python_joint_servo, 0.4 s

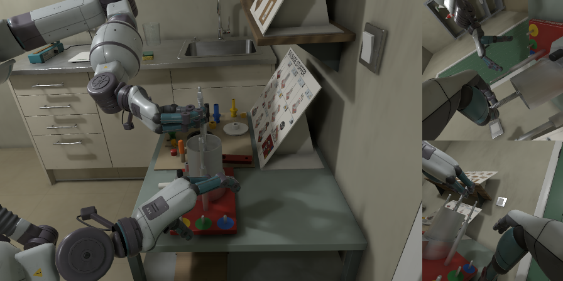R joints 85 67 -68 104 34 1 51, 823 -255 973, 54 51 -67, 63 28 72, 119, tips 21 -14 152, 30 130 154, 6 130 154. L joints 135 28 -117 119 -8 -61 28, 801 -67 1101, 98 18 -5, -18 98 0, 9, tips 22 -43 153, 30 -71 155, 6 -73 154. Torso joints 409. Base. Camera 875 -734 1419, -6 86 -51, 100 4 -6
right.servo_j([1.484, 1.172, -1.189, 1.808, 0.594, 0.024, 0.888])
right.gripper.move(0.119)
right.move_thumb(0.021, -0.014, 0.152)
right.move_index(0.030, 0.130, 0.154)
right.move_middle(0.006, 0.130, 0.154)
left.servo_j([2.356, 0.493, -2.047, 2.072, -0.134, -1.073, 0.482])
left.gripper.move(0.009)
left.move_thumb(0.022, -0.043, 0.153)
left.move_index(0.030, -0.071, 0.155)
left.move_middle(0.006, -0.073, 0.154)
torso.move(0.409)
base.move(0.000, 0.000, 0.000)

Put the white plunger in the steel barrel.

right.servo_j([1.489, 1.175, -1.190, 1.812, 0.595, 0.023, 0.890])
right.move_middle(0.006, 0.130, 0.155)
left.servo_j([2.293, 0.481, -2.072, 2.053, -0.213, -1.097, 0.507])
left.gripper.move(0.000)
left.move_thumb(0.023, -0.060, 0.147)
left.move_index(0.030, -0.059, 0.150)
left.move_middle(0.006, -0.068, 0.153)
torso.move(0.407)
